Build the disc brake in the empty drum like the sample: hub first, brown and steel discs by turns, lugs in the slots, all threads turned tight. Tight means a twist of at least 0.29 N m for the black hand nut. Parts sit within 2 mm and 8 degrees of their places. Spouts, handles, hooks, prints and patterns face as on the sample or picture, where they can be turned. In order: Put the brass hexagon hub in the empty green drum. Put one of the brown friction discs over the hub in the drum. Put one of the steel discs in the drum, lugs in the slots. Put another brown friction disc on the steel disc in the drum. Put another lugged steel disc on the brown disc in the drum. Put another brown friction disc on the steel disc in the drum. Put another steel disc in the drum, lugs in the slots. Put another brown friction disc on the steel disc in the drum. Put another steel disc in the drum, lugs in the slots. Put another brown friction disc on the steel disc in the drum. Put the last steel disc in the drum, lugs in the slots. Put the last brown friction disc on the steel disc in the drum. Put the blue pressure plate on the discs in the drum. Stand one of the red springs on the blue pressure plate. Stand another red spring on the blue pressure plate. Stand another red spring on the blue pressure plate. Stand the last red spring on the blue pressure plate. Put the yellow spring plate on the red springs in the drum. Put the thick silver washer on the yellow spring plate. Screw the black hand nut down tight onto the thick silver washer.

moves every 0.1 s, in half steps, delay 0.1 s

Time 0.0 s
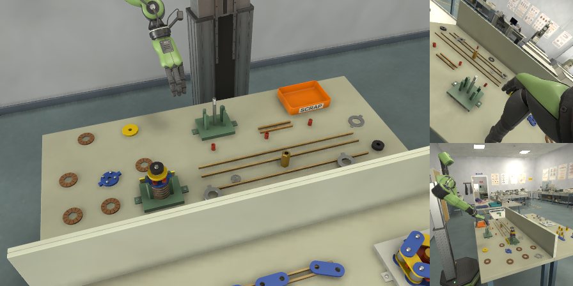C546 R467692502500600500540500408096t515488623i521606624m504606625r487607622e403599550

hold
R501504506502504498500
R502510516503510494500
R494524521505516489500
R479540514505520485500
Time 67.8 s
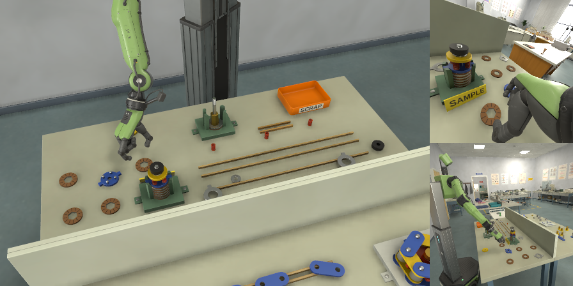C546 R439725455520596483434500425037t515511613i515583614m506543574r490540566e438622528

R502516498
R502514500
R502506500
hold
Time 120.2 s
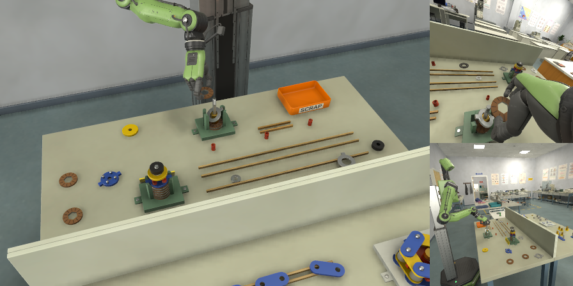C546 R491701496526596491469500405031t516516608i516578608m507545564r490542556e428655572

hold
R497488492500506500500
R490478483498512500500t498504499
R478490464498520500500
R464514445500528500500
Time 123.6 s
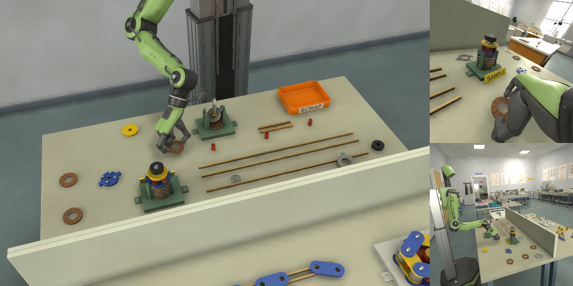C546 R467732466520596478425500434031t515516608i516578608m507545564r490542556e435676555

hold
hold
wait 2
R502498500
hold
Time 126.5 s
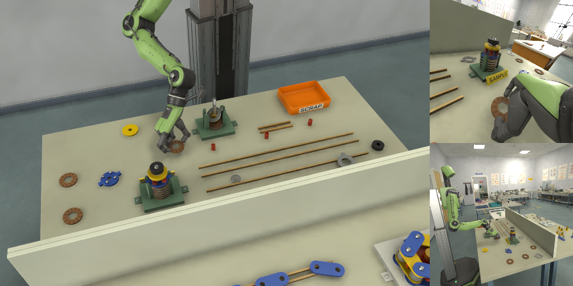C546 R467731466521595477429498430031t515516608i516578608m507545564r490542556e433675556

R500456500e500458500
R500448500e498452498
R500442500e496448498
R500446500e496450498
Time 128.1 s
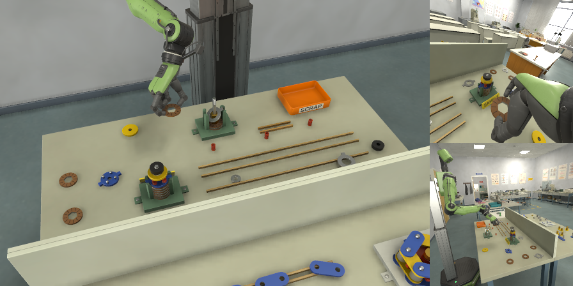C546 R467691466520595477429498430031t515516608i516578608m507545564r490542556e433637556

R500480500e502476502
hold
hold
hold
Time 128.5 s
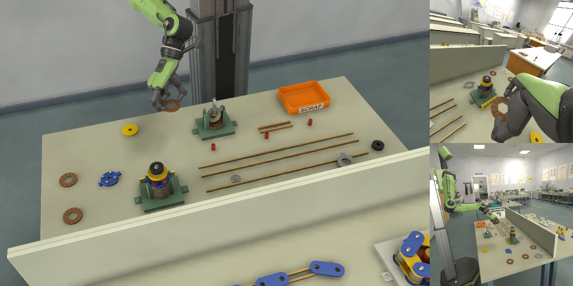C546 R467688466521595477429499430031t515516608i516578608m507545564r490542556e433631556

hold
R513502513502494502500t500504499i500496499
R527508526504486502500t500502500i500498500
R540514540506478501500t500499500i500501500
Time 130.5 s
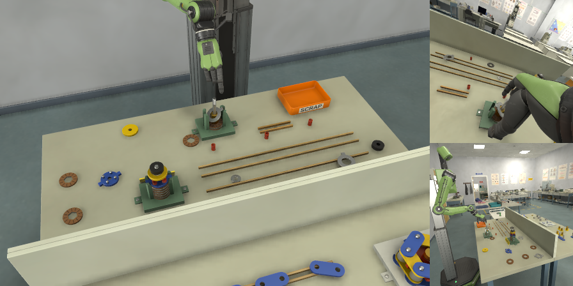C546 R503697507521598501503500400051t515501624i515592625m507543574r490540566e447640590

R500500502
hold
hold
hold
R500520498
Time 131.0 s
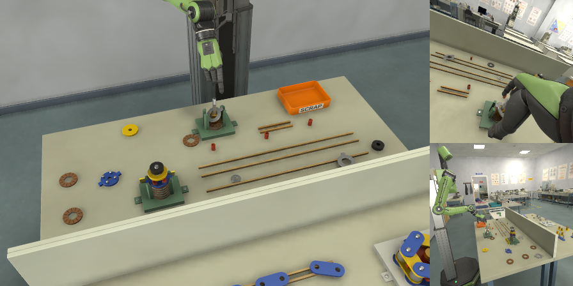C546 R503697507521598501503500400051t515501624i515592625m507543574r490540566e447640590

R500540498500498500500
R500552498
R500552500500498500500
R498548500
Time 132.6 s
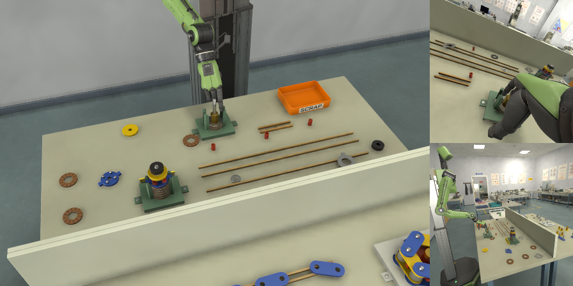C546 R502716507521598501505500400052t515501624i515592625m507543574r490540566e454644590

R500466500
R502452500
R502442500500502500500
R502438500
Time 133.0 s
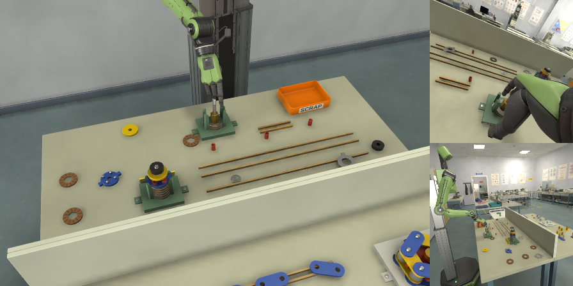C546 R503709507521598501505500400052t515501624i515592625m507543574r490540566e452643590

R500442502500502500500
R500454502500502500500
R502468502
R502484502
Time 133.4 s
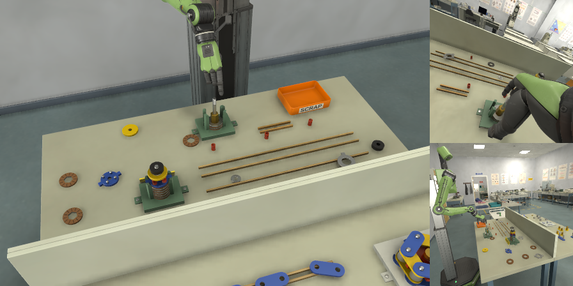C546 R502698507521598501503500400052t515501624i515592625m507543574r490540566e447641590

hold
hold
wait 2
R495504486500504500500
R489510471500508500500
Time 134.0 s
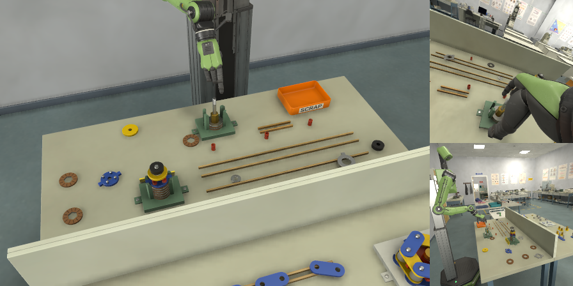C546 R503697507521598501503500400052t515501624i515592625m507543574r490540566e447640590

R484512455500512500500
R481512452500514498500
R482510460500512498500
R485506471500510500500
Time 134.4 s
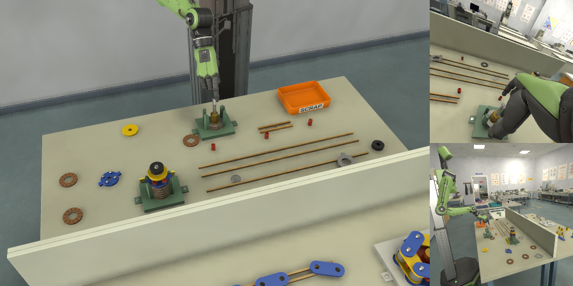C546 R499700499521598499495500400051t515501624i515592625m507543574r490540566e446641584

R492502485
hold
hold
hold
B500500495
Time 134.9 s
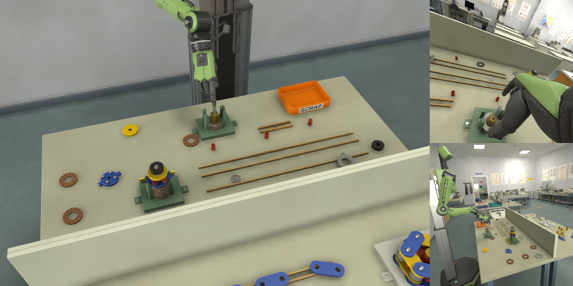C546 R498700496521598499492500400051t515501624i515592625m507543574r490540566e446642581

B500500482
B500500468
B500500464
B500500474
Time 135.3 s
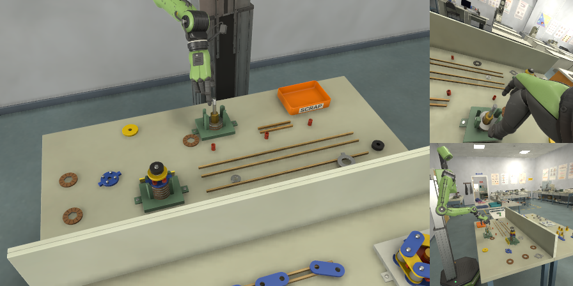C546 R493700497521598498487500401051t515501624i515592625m507543574r490540566e445642584

hold
hold
hold
hold
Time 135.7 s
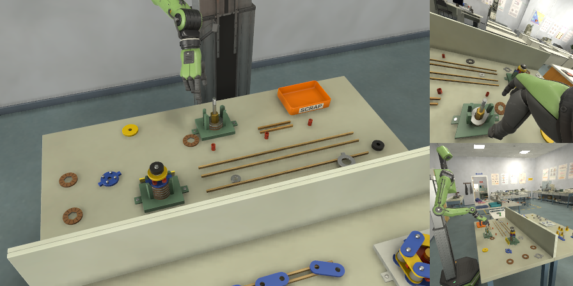C546 R488700498521598496483500402051t515501624i515592625m507543574r490540566e444642587

hold
hold
R493514489500504500500t500504498i500494495
R485528473500506500500t500505496
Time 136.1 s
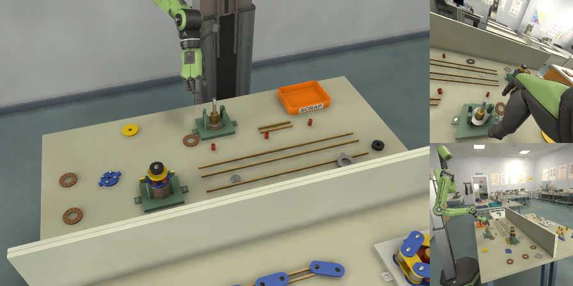C546 R488700498521598497483500401051t515501624i515592625m507543574r490540566e444642587

R474544456500510498500t500506493i500495493
R464554445500514498500t500504493i500496492
R456560436500518498500t500504493i500497494
R449560433498520496500t500503498i500498500r500500499
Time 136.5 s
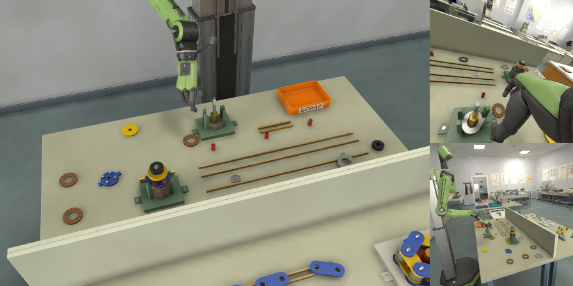C546 R483708490522598495476500403040t515509618i515584617m507543574r490540566e446643581

R443558433498520496500t500507498i500495500m500500497r500500497
R439554436498522496500t500500498i500500499m500500501r500499500
R442546441498520496500m500500501r500500501
R445540449498518496500
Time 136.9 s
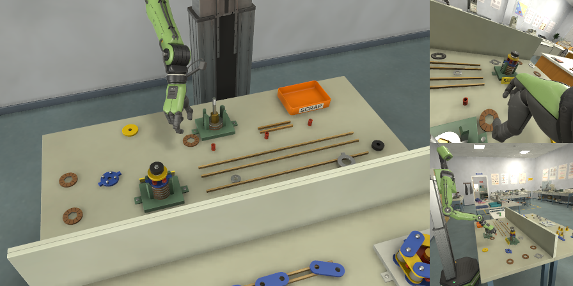C546 R473721477523597491462500407033t515514614i515579615m507543573r490540564e449645569

R454528462498514498500
R467518475500512498500
R483508488
hold
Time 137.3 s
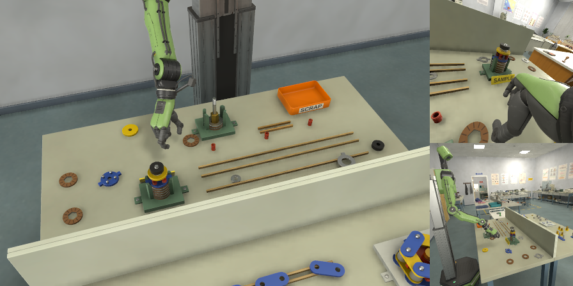C546 R464727469524596487453500412037t515511613i515582614m507543574r490540566e451645561

R498498498
hold
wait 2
R483502512498498502500
R462504524
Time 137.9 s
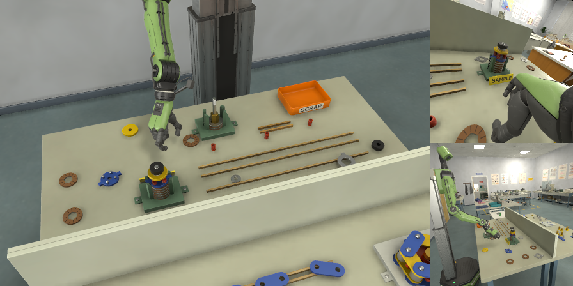C546 R463728468524596487452500412037t515511613i515582614m507543574r490540566e452645560

R439504538496496504500
R428502547494494505500
R419500556497490506500
R416496561497490506500
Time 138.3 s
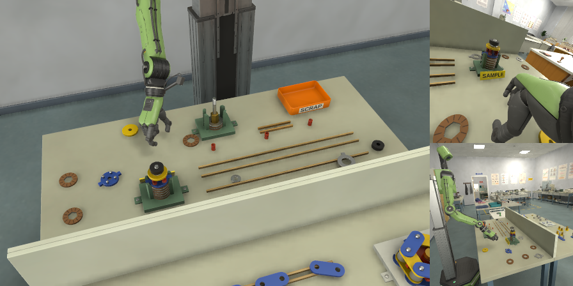C546 R452728475522596485454497411037t515511613i515582614m507543574r490540566e444642565

R416490565496488504500
R418486568498486502500
R422480570498482502500
R429476573502480500500
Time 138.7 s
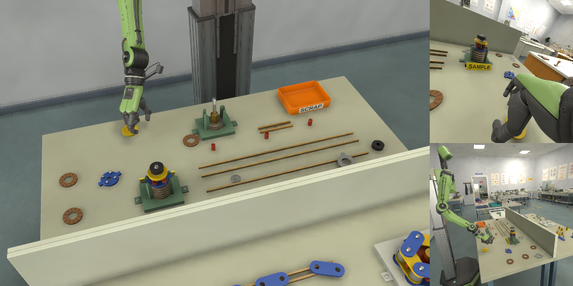C546 R435727488520597485462493408037t515511613i515582614m507543574r490540566e431634573

R435470577504478498500
R441468578506478497500
R451466575508478495500
R460468568509478493500
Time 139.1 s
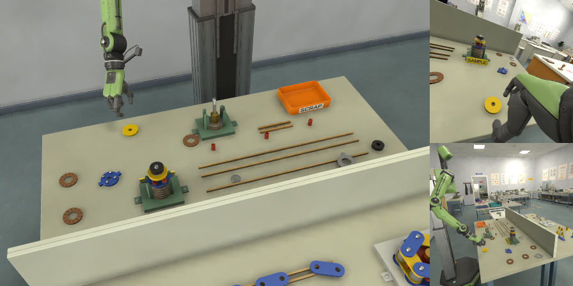C546 R422721503523597490477496403037t515511613i515582614m507543574r490540566e418620579

R473472553509482493500
R485480536508488495500
R496490519
R499496508
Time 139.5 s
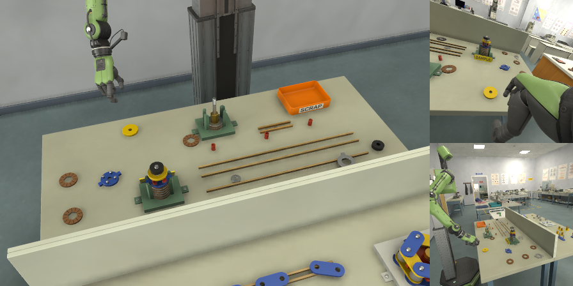C546 R416716515527596499489502401037t515511613i515582614m507543574r490540566e410609580

hold
hold
hold
B500500506
B500500518
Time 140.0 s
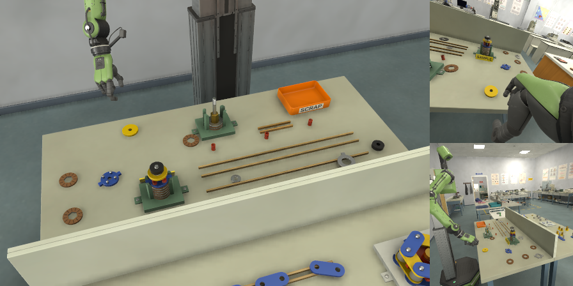C546 R415715516528596500490503401037t515511613i515582614m507543574r490540566e410608580

B500500533
R504500498 B500500546
B500500556
R504498498 B500500565
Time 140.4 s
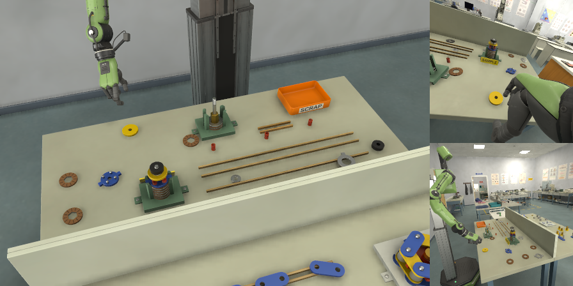C546 R423715508528596502498503400037t515511613i515582614m507543574r490540566e412609571

B500500572
R502498500 B500500578
B500500580
B500500581
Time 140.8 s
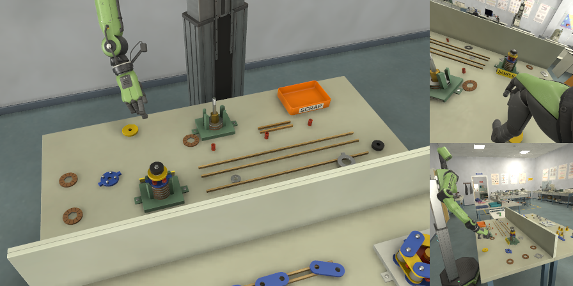C546 R445715491527596507517503402037t515511613i515582614m507543574r490540566e422608551

B500500578
B500500575
B500500568
B500500558
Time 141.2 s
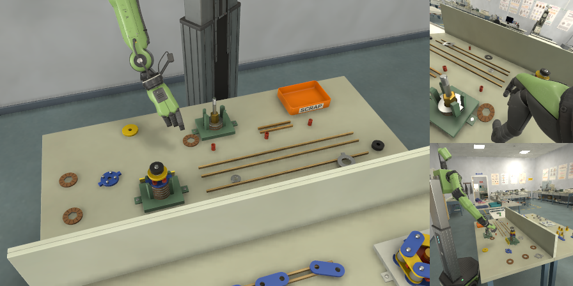C546 R472715478524596513539503408037t515511613i515582614m507543574r490540566e436608531

B500500547
R498500500 B500500535
B500500522
hold
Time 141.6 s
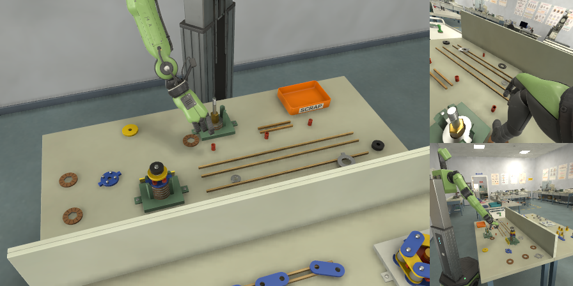C546 R491715473522596517552503414037t515511613i515582614m507543574r490540566e448608520

R498500500
hold
hold
hold
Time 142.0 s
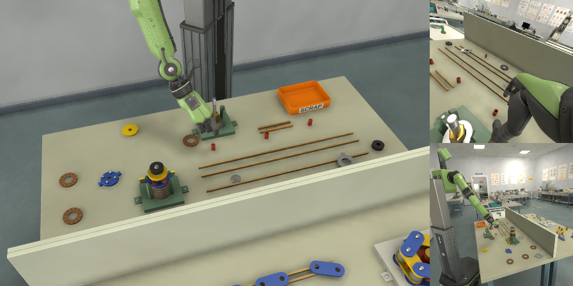C546 R493715473522596517553503415037t515511613i515582614m507543574r490540566e449608519

R498502500
R486510499500502500500
R470520501498506498500
R450532503498508498500
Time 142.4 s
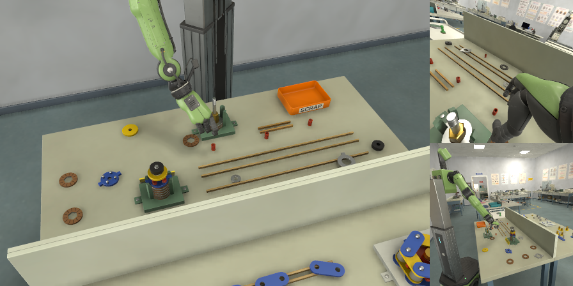C546 R492716473522596516552502415037t515511613i515582614m507543574r490540566e449609520

R438540508498508498500
R437540514498508500500
R446538519498508500500
R460530518498506500500
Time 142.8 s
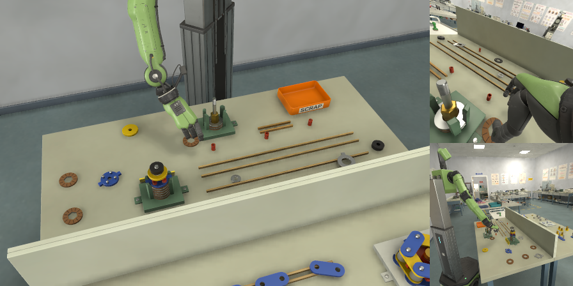C546 R481723474524596514548500412037t515511613i515582614m507543574r490540566e451616526

R471520515500504500500
R485510510
R494504503500502500500
hold
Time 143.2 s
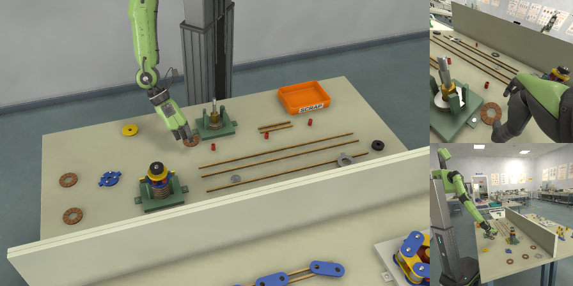C546 R474727477525596512545500410037t515511613i515582614m507543574r490540566e453621529

hold
hold
hold
R511510507502504500500
R519524510502510498500
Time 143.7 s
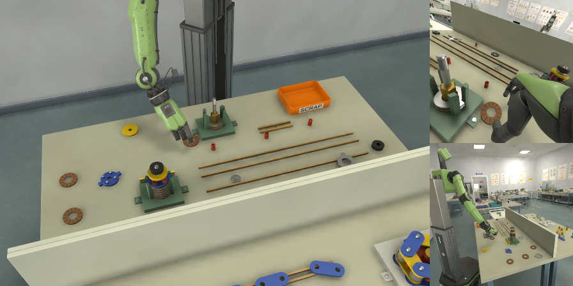C546 R474728477525596512544500410037t515511613i515582614m507543574r490540566e453621529

R521534512502514498500
R515536509500514500500
R511532507500512500500
R504524502498508502500
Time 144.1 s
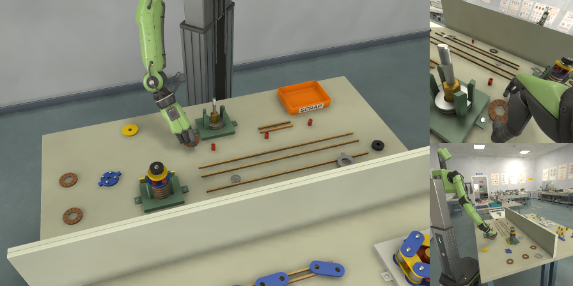C546 R478734479527596510536500407037t515511613i515582614m507543574r490540566e457626532

R500514500
hold
hold
R500506500500502500500t500504496i501496494
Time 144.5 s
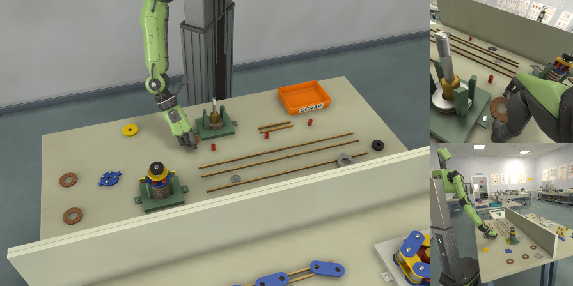C546 R478737479526596509533500406037t516511612i515582614m507543574r490540566e460629533

R500510500t500506495i501495494
R502510500500504500500t500505495i501496495
R500508500t500501499i500499499
R500506500t499500501i500497499m500500499r500500499
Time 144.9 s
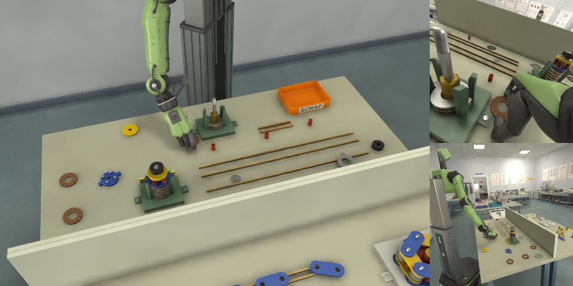C546 R478738479527596509531500405031t516516607i516579608m507543574r490540566e461630533

Rt499502501i500495499m500500497r500500497
hold
Rt500503500i501495499m500500497r500500497
R498496500500498500500m500500497r500500497
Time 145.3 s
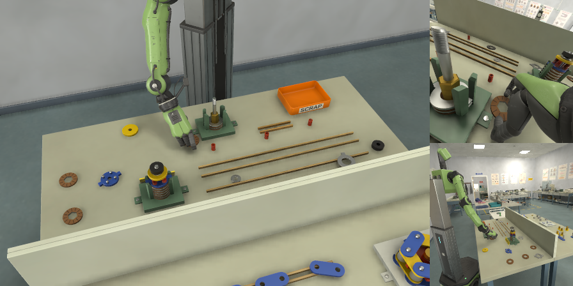C546 R478738479526596509531500405031t516515608i516578607m507543571r490540563e462631533

R498486500500494500500
R500470500500486500500t499504500m500500497r500500497
R504456498500480500500
R515440488498474500500m500500497r500501497
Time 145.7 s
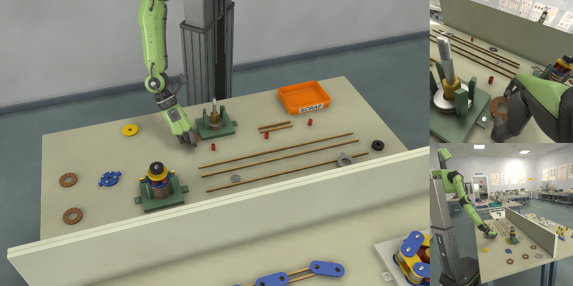C546 R478734479526596510537500407030t516515608i516578607m507544568r490541560e458628533

R530430479496468500500
R546428477494464501500t501505499m500500497
R559428482496462500500m500501498r500501499
R566432494498464500500
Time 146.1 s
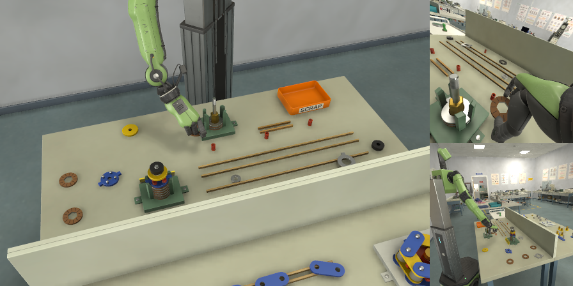C546 R485721475522597513557498418030t516515608i516578607m507544565r490542557e451616526

R569436505500464500500
R570442521502464500500
R569446531502464500500
R562454540504466500500
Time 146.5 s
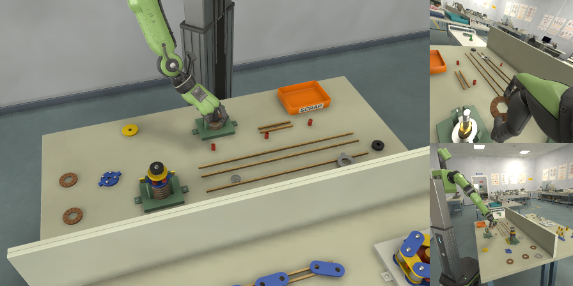C546 R499708478518597518576498435031t516515608i516578607m507544564r490542557e449603516

R552460543506470499500
R538470538506478499500
R525480530504486500500
R512490515502492500500
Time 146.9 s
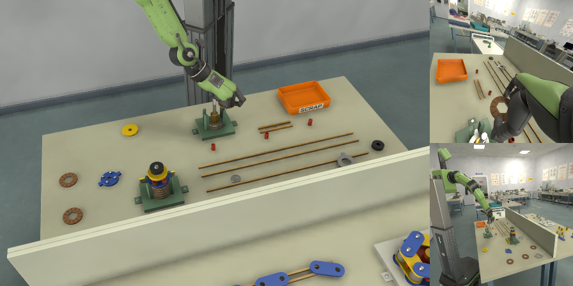C546 R508701486514596524587500451031t516515608i516578607m507545564r490542557e451594508

R503496506
hold
R500500500
B500500499
B500500490
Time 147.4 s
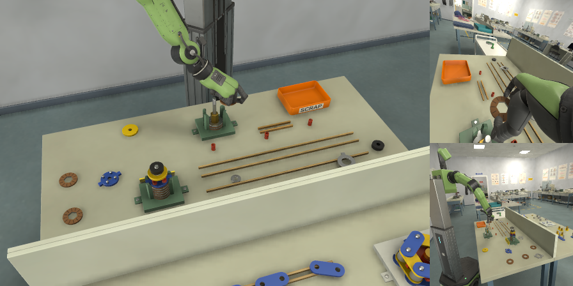C546 R509700487513596525588500453031t516515608i516578607m507545564r490542557e451593507

B500500475
R498500500 B500500463
B500500465
B500500480
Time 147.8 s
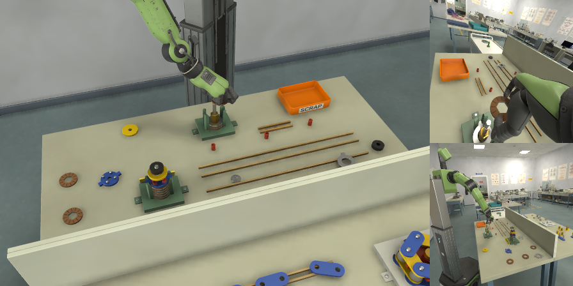C546 R501700488515596524584500446031t516515608i516578607m507545564r490542557e445593511

hold
R506500499
hold
hold
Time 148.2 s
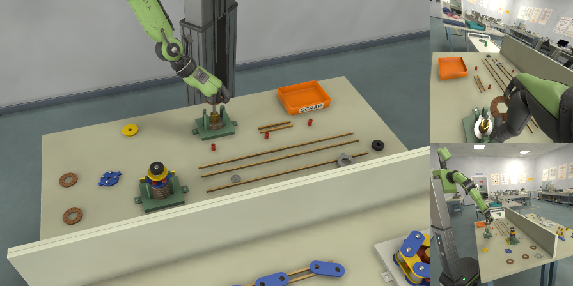C546 R498700488515596523583500445031t516515608i516578607m507545564r490542557e442593514

hold
R488500503504502500500
R478502502508504501500
R476502502508504501500
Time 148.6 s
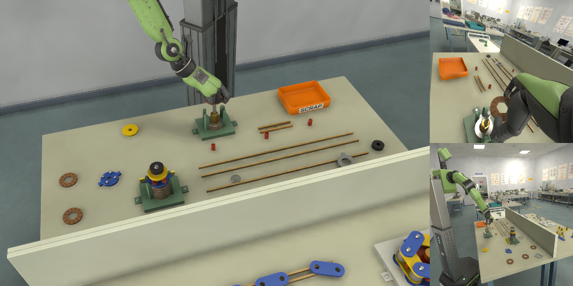C546 R497700488516596525583501444031t516515608i516578607m507545564r490542557e442593513

R480502502506504501500
hold
R496500502
hold
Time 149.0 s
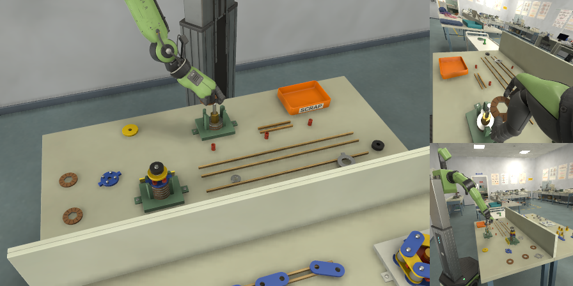C546 R493701489516595528581504442031t516515608i516578607m507545564r490542557e442592513

hold
hold
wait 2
R512502515502504500500
R523508528502510500500
